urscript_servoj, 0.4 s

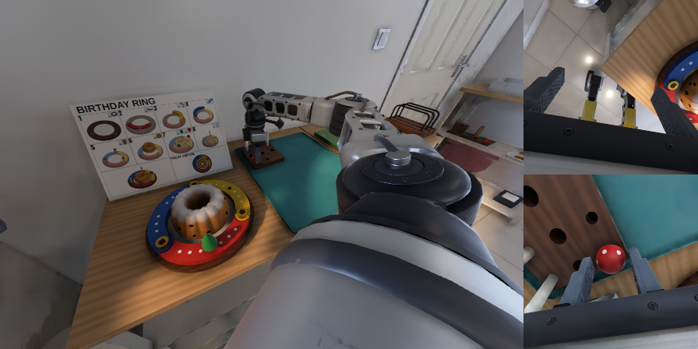R joints 70 73 -72 75 -95 88 -48, 437 -518 56, 0 0 -100, -75 66 0, 45. L joints 105 25 -86 86 -77 101 -118, 465 91 235, 0 0 -100, 0 -100 0, 110. Torso joints 355. Base. Head -54 40. Camera 90 -69 438, 45 -62 -64, -81 -58 0
servoj([1.2241, 1.2821, -1.2579, 1.3133, -1.6627, 1.5273, -0.8356]) # right
rq_move(151) # right
servoj([1.8397, 0.4426, -1.5063, 1.5014, -1.3375, 1.7634, -2.0522]) # left
rq_move(0) # left
set_torso([0.355])
set_base([0.000, 0.000, 0.0000])
set_head([-0.9494, 0.6986])

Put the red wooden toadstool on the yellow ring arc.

servoj([1.2037, 1.2777, -1.2638, 1.3065, -1.6626, 1.5003, -0.8374]) # right
set_base([0.000, 0.000, -0.0002])
